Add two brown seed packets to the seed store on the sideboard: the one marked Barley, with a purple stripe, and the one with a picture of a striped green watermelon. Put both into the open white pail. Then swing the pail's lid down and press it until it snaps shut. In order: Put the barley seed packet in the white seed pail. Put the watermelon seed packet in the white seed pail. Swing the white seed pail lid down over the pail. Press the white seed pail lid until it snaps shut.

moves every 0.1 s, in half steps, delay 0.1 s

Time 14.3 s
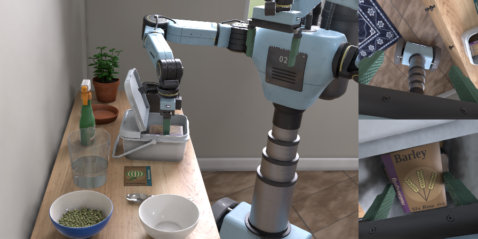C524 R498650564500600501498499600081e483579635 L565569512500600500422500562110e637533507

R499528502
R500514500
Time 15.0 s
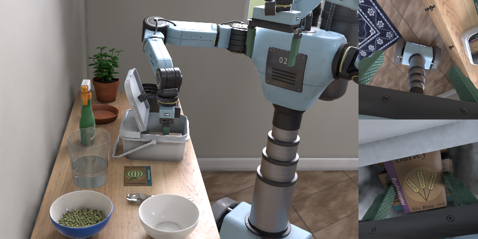C524 R498656564500600501498499600081e483581634 L565569512500600500422500562110e636533507

hold
R500500500
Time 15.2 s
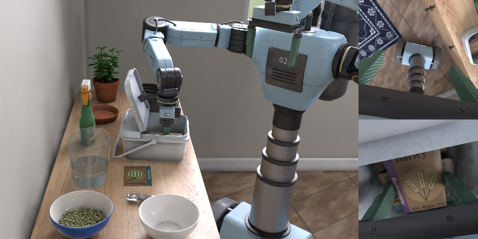C524 R498656564500600501498499600090e483581634 L565569512500600500422500562110e636533507

hold
hold
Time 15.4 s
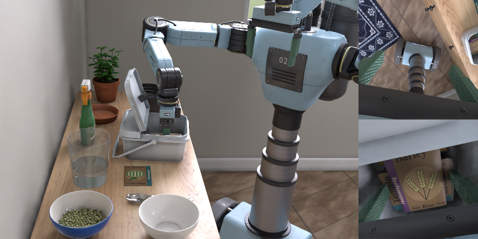C524 R498656564500600501498499600102e483581634 L565570512500600500422500562110e636533507

hold
R503478499500500500507
R504452497
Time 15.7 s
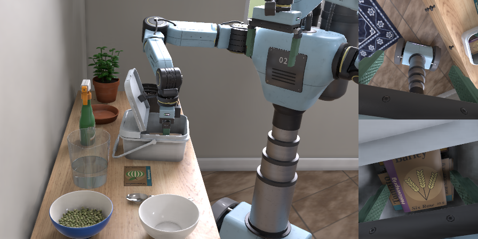C524 R498656564500600501498499600102e483581634 L565570512500600500422500562110e636533507

R505420494500504500500
R506402483501512503500
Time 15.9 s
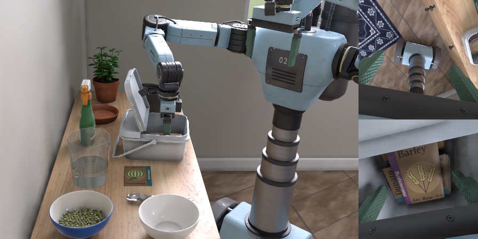C524 R499649563500600500498500600109e483579634 L565570512500600500422500562110e636534507

R501420449503534504500
R494450414504558504500e519466416
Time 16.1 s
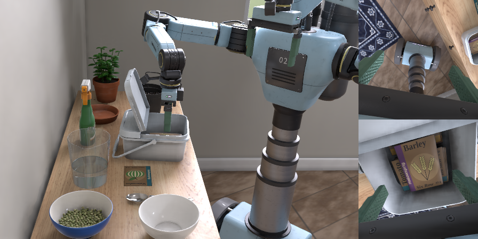C524 R499638561499600501505500600109e484575634 L565569512500600500422500562110e636533507

R488478398506572505500
R485498396505576507500
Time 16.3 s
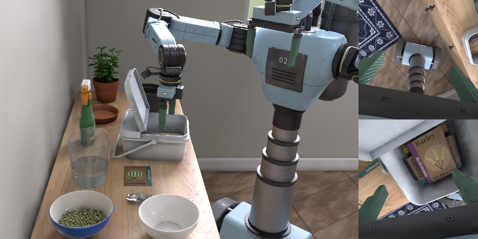C524 R498633550498600503530498595109e486571625 L565570512500600500422500562110e636533507

R478512404503576508500
R467520414503576508500
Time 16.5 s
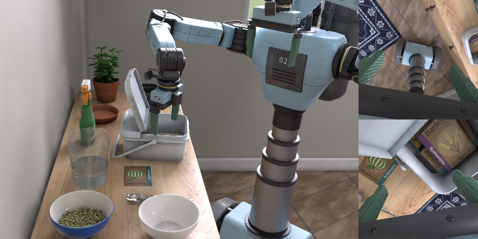C524 R497634539497600506556497583109e490570612 L565569512500600500422500562110e636533507

R453532428504576506500
R444548443504574506500
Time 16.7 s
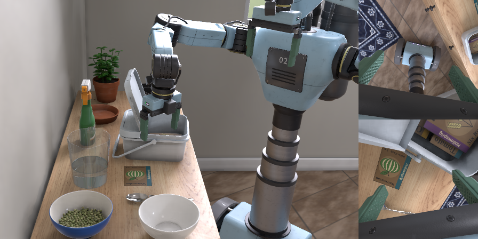C524 R493636530497600509578497563109e494572602 L565569512500600500422500562110e636533507

R444568459503566508500
R454582475503554508500
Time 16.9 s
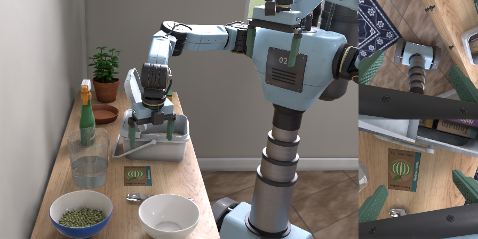C524 R486642524498599511592497539109e499577593 L565570512500600500422500562110e636533507

R470586488502538505500
R486582497500524504500
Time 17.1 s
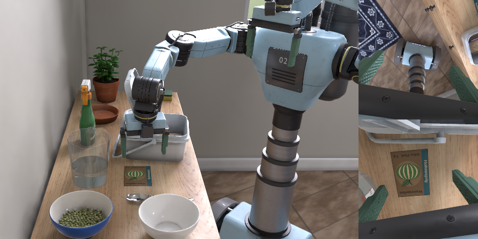C524 R482651522499599513598498521109e504583587 L565570512500600500422500562110e636533507

R493564501501514503500
R496544503499506502500
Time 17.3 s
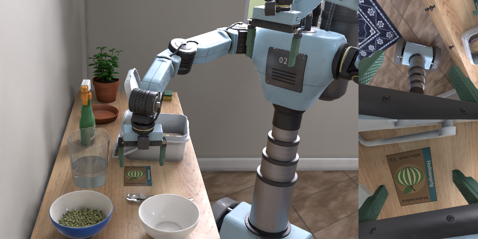C524 R481659522499599513599499513109e507589584 L565570512500600500422500562110e636533507

R499522502499502502500
hold
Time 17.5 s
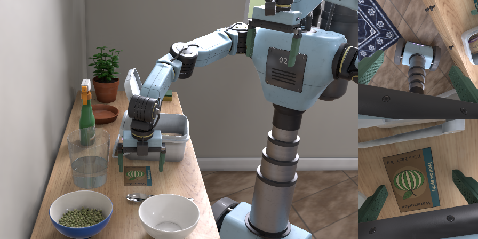C524 R481663522499599513599500512109e509592583 L565570512500600500422500562110e636533507

hold
hold
R496504503500502500500
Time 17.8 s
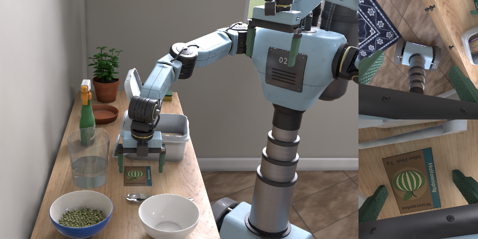C524 R481663522498599513599500511109e509593583 L565569512500600500422500562110e636533507

R495510506
R495512506500502500500
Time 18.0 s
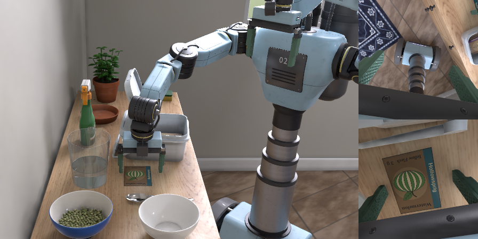C524 R481663523498599513599500511109e509593583 L565569512500600500422500562110e636533507

R498512504
R499510502
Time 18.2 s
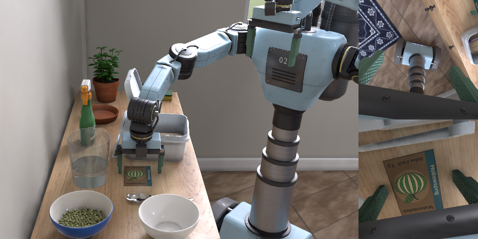C524 R480665523498599513599500510109e508593584 L565570512500600500422500562110e636534507

R500508500
hold
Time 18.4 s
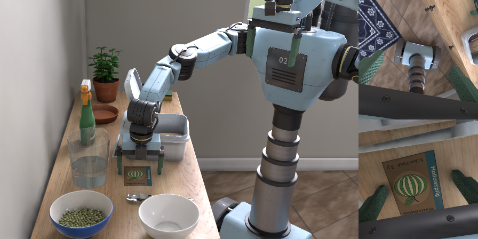C524 R480666524498599513600500510109e508594584 L565570512500600500422500562110e636534507

hold
R501504498500500500470
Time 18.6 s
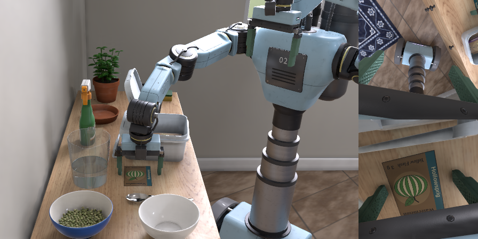C524 R480666524499599513600500510109e509594583 L565569512500600500422500562110e636533507

hold
hold
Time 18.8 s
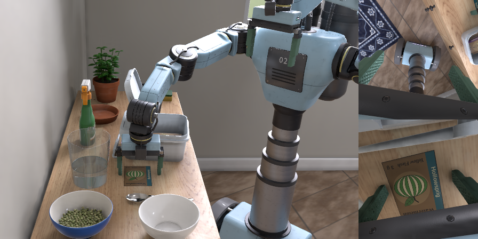C524 R480666524499599513599500510101e509594583 L565569512500600500422500562110e636533507

hold
hold
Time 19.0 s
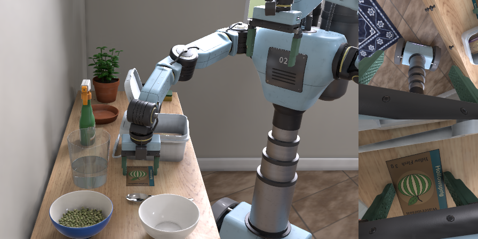C524 R480666523499599513599500510082e509594583 L565569512500600500422500562110e636534507

hold
R501488498500500500495
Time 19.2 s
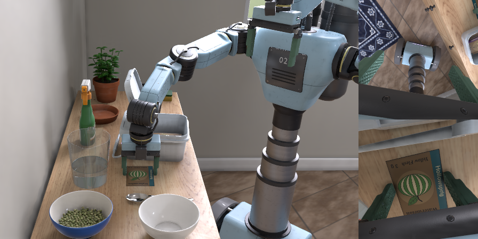C524 R480666523499599513600500510082e509594583 L565569512500600500422500562110e636534507

R504468497500498500500
R513436493500492500500
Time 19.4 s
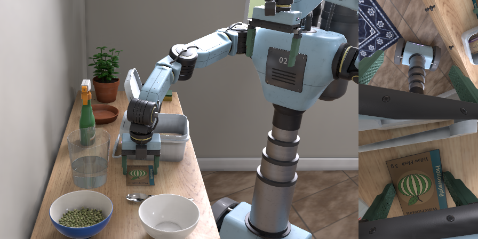C524 R481664523499599513599500510082e509594583 L565570512500600500422500562110e636534507

R523412489498482499500
R531400487499470497500
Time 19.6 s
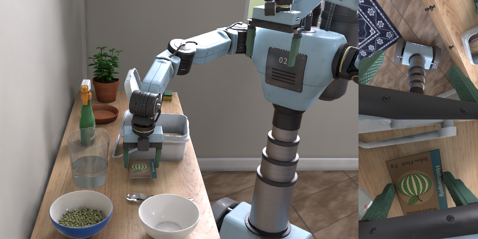C524 R482656522498599513599500515082e507590584 L565569512500600500422500562110e636534507

R538398492498460495500
R544410506498446495500e480432532
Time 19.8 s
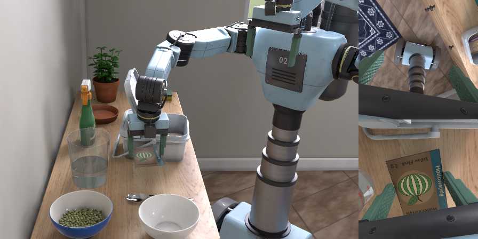C524 R486645521497599512596499528082e505583586 L565569512500600500422500562110e636534507

R546426529496434494500e464442549
R544454551496430494500e455460569
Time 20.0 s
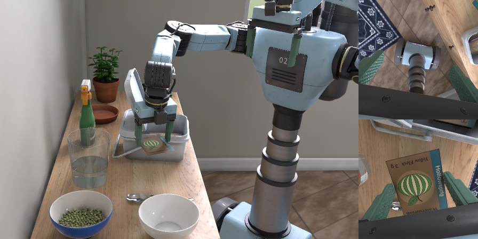C524 R491635522496599510587499549082e503576589 L565570512500600500422500562110e636534507

R539478566496428494500
R537494579497428492500
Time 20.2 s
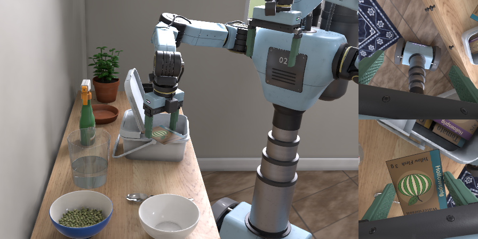C524 R496631528496600507571498570082e498571597 L565570512500600500422500562110e636534507

R534502584497428492500
R524508590497432492500
